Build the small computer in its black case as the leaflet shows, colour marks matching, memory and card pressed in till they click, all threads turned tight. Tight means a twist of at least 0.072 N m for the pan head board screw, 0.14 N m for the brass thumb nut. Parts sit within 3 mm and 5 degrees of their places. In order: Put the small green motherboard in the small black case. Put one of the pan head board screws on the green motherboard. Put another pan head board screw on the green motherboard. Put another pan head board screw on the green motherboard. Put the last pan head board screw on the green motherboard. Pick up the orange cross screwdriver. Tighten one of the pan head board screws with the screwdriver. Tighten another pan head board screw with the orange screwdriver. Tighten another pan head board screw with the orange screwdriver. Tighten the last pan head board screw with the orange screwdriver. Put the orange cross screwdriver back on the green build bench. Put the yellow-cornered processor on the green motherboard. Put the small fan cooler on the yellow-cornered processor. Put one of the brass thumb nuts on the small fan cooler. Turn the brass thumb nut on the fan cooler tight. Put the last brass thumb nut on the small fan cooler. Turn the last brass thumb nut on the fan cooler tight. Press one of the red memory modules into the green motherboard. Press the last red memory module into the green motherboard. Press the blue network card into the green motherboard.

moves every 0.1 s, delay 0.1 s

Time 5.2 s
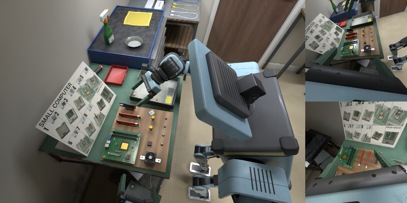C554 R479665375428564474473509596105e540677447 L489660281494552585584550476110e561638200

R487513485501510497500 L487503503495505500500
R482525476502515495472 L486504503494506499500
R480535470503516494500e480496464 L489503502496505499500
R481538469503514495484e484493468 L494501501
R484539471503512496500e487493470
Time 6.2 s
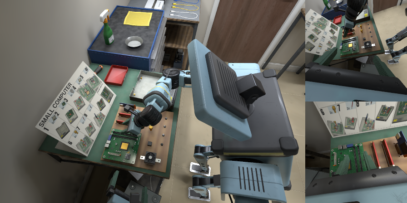C554 R463701349434574511516500599042e527673414 L483661283501557582581547466110e553628207

R499517498500501500500
hold
hold
hold
hold
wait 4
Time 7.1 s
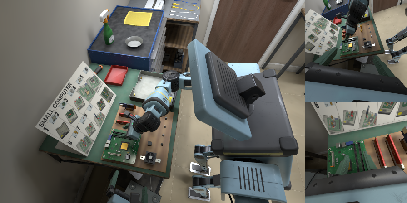C554 R463705349434574511517500599042e527675414 L483661283501557582581547466110e553628207

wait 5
R499506502500500500497
R497512504
R498517504
R499519502
R500518500
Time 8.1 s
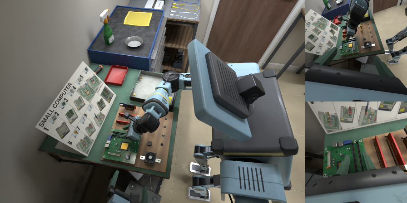C554 R462712350434574511517500599039e528679415 L483661283501557582581547466110e553628207

R500514500
R500509500
R500505500
R500502500
hold
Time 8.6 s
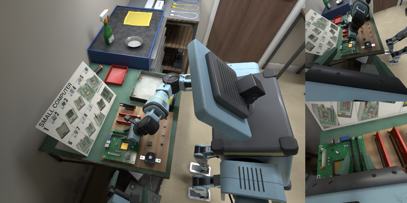C554 R462716350434574511517500599039e528681415 L483661283501557582581547466110e553628207

R500500500500500500461
hold
hold
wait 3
R500493500
R500485501
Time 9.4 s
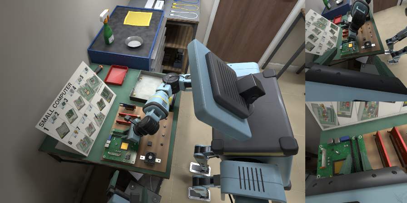C554 R462716350434574511517500599028e528681415 L483661283501557582581547466110e553628207

R502475506
R507470514
R513476529499501501500
R518487541
R519494547500502500500
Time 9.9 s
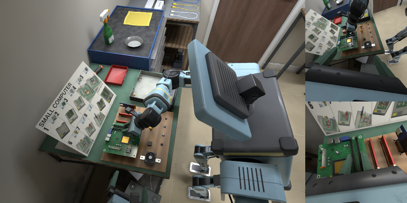C554 R466704359434574512517500599028e530676427 L483661283501557582581547466110e553628207

R520495548500502500500
R520496548e523498545
R520496548500502500500e526497544
R521496548e529497543
R521497548500502500500e532498541
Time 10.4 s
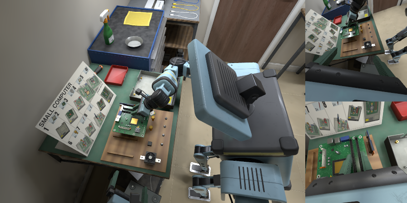C554 R476702385434574514520500598028e543676450 L483661283501557582581547466110e553628207

R520496548e535497539
R520495547500501501500e538496537
R520495547500502501500e541495535
R520495548e544493532
R520495547e546492529
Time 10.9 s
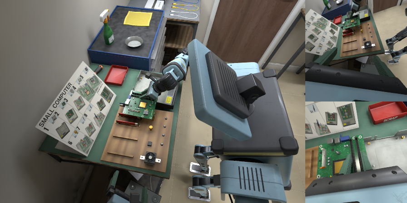C554 R487700412434574515522499598028e564673470 L483661283501557582581547466110e553628207

R520496547500502500500e548491526
R519501545
R517506540
R511514525
R504517510
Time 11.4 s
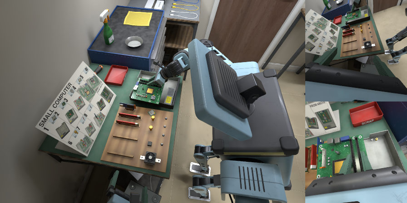C554 R497701435435574517524499597028e587670481 L483661283501557582581547466110e553628207

R501512502
R500504500499501500500
hold
hold
hold
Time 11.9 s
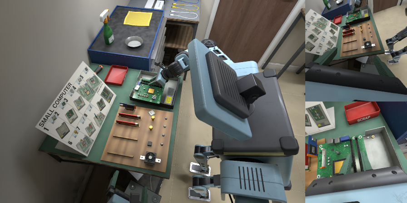C554 R497705436435574517525500597028e588671481 L483661283501557582581547466110e553628207

hold
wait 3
R500501511
R499503524499500501500
R499507534
R499511536
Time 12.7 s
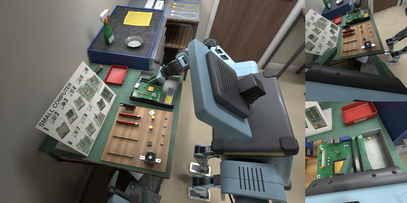C554 R497707445435574516524500597028e594670482 L483661283501557582581547466110e553628207

R497516524
R497519511
R498517502
R500512500
R500507499
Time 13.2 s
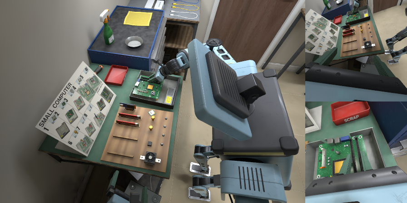C554 R496716452435574516525500597028e598671483 L483661283501557582581547466110e553628207

R500505500
R500504500
R500503500
R500502500
hold
R501503500
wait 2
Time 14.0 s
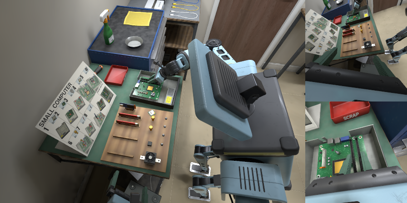C554 R496718452434573516525500597028e598672483 L483661283501557582581547466110e553628207

R500500500
hold
hold
hold
R500499500
hold
hold
hold
R500500500500500500510
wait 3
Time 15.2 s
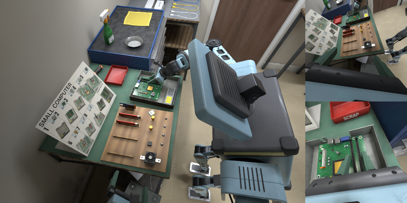C554 R496717452434574516525500597038e598672483 L483661283501557582581547466110e553628207

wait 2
R500495500
R501489499501499499500
R503479494504494497500
R505473487509488494497
R507481477516479489500
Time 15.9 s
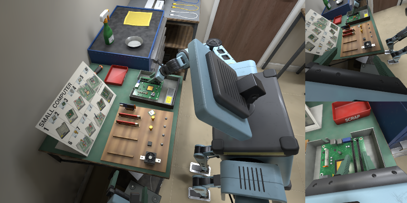C554 R497711450436575516518495598038e596670483 L483661283501557582581547466110e553628207

R509494469521470485496
R511500466523466484500
R511501466522464484500
R511501466520463484500e474496494
R512501466519462484496e472494492
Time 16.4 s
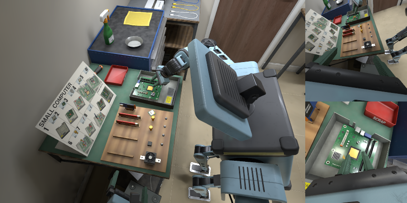C554 R502708433449585512456462582033e583669480 L483661283501557582581547466110e553628207

R512500466517462485500e472495491
R511501465516461486500e471496489
R511500465514460486500
R512500466513460486495
R512501466511459487500
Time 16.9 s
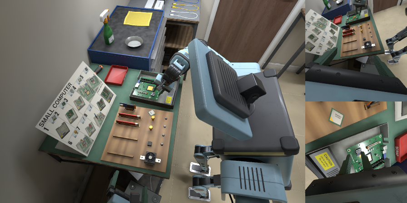C554 R509708415467594508408466516024e567667473 L483661283501557582581547466110e553628207

R512500465510458487500
R512500466508458487500
R511500465506457488496
R512500465505457488500e473495479
R512500466503457489500e475495478
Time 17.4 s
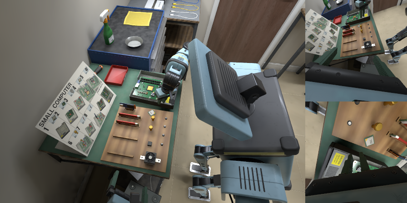C554 R516708396485599503421490439020e552665463 L483661283501557582581547466110e553628207

R511502467501458490500e478499479
R510505469500461491500
R507512479500473494500
R504518490500487497497
R502513497
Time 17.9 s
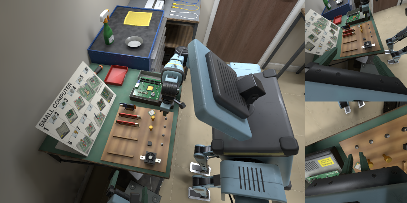C554 R521711381499600501473500404020e544667454 L483661283501557582581547466110e553628207

R500504500499499500500
hold
R500500500
hold
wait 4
R500506499
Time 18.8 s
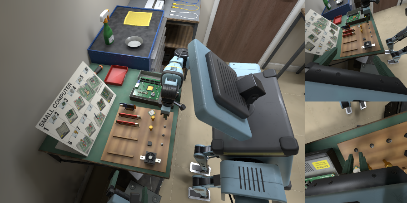C554 R521714381500600500475500403017e544668454 L483661283501557582581547466110e553628207

R501511498
R501513499
R500511500
R499508500
R500505500
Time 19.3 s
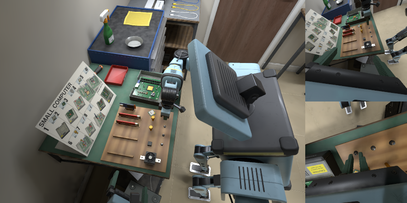C554 R521719380500600500475500403017e544671454 L483661283501557582581547466110e553628207

hold
R500501500
R500500500500500500483
R500500500
hold
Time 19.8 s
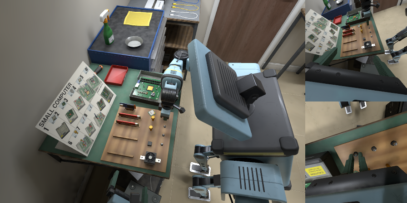C554 R521720380500600500475500403008e545672454 L483661283501557582581547466110e553628207

hold
hold
hold
R500493500
R500485501
R497477506
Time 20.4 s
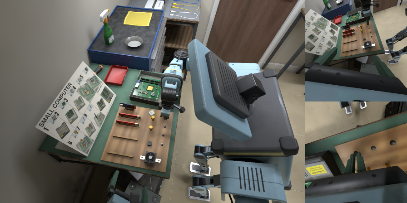C554 R521717381500600500475500403008e544670454 L483661283501557582581547466110e553628207

R493473514
R487479527
R481490539
R479497545
R479498546
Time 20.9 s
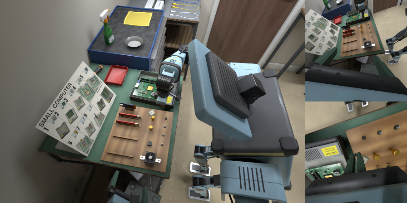C554 R513708397500600499475499403008e552666462 L483661283501557582581547466110e553628207

R478498545501500500500e518494515
R478498545
R478498545
R478499546
R478498546
